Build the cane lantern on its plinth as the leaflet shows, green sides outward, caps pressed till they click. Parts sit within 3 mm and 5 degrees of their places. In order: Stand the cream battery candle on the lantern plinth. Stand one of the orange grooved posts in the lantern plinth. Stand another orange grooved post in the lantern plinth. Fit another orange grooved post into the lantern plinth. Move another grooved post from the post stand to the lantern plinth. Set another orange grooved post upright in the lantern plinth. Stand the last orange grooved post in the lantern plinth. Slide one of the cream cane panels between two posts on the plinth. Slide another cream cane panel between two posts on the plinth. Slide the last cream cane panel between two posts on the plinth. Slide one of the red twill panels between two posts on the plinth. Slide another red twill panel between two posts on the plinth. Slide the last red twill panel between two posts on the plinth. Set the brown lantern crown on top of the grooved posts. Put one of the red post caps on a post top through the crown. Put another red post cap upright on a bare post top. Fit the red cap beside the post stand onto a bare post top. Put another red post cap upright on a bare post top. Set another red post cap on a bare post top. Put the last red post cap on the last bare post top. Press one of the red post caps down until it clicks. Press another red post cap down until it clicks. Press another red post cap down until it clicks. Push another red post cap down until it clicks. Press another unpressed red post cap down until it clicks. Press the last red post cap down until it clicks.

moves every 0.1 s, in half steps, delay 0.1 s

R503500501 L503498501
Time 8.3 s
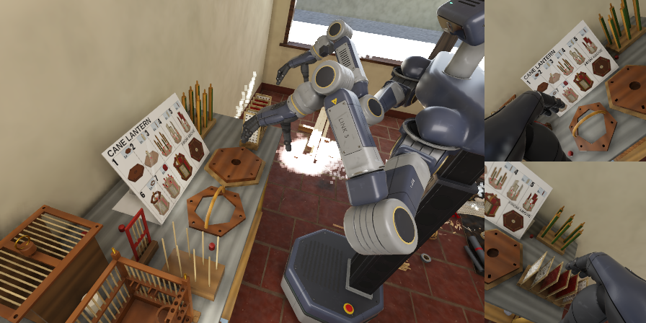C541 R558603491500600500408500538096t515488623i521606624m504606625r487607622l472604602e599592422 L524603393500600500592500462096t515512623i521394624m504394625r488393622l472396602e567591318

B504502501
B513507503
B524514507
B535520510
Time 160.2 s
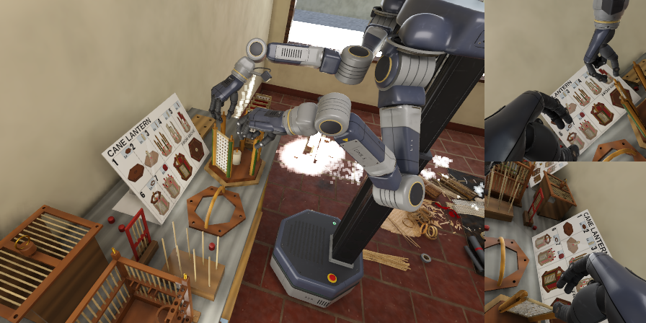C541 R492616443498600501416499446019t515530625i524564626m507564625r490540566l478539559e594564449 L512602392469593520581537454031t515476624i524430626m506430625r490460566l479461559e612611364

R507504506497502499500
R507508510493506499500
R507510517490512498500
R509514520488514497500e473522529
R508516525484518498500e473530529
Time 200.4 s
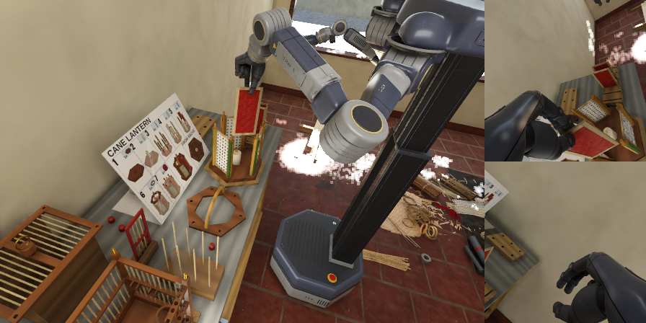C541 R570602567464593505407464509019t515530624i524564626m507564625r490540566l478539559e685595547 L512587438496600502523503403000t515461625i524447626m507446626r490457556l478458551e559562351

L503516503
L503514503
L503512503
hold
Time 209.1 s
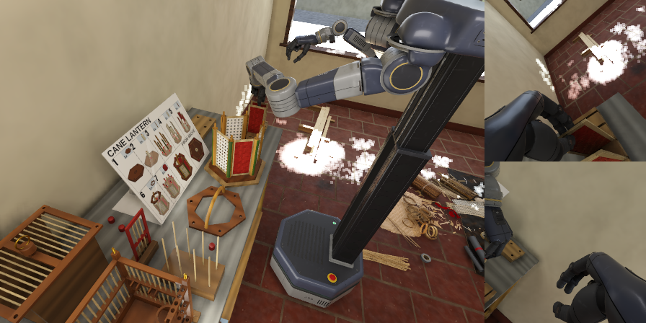C541 R569602568464593505407464509019t515530624i524564626m507564625r490540566l478539559e685595547 L532642523500600500470500404000t515462624i524447625m506446625r491460563l479461556e541583425

Ll500500498
Lr499500497l500500498
hold
Lr500499497l500499498
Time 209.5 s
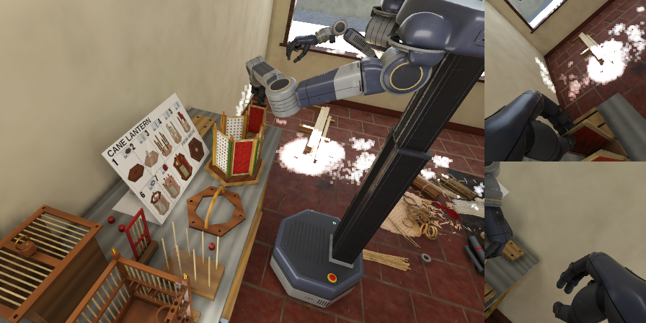C541 R570602567464593505407464509019t515530624i524564626m507564625r490540566l478539559e685595547 L532642523500600500470500404000t515462624i524447625m506447625r490460559l479461554e541583425

L504502498
hold
Lr499499499l500499499
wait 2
L504484500t501492498r500499499l500499499
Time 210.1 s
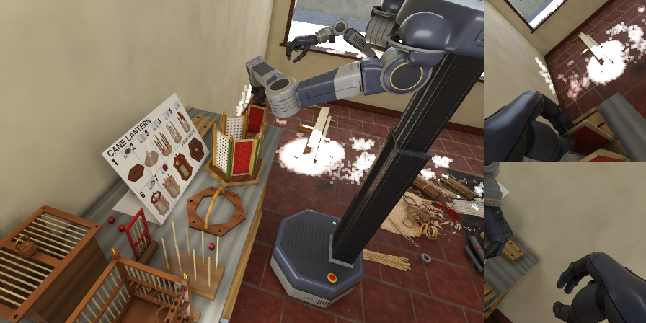C541 R570602567464593505407464509019t515530624i524564626m507564625r490540566l478539559e685595547 L532642523500600500470501404000t515462624i524447625m506447625r490459557l478459552e541583425

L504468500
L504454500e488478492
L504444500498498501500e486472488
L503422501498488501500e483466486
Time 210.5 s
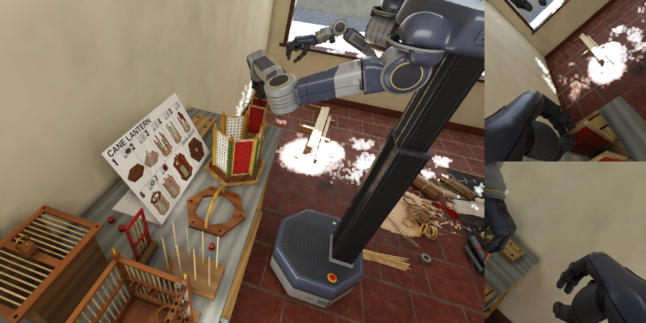C541 R569602567464593505407464509019t515530624i524564626m507564625r490540566l478539559e685595547 L532632523500600500471500404000t515462624i524447626m506447625r490458556l478458551e539578424

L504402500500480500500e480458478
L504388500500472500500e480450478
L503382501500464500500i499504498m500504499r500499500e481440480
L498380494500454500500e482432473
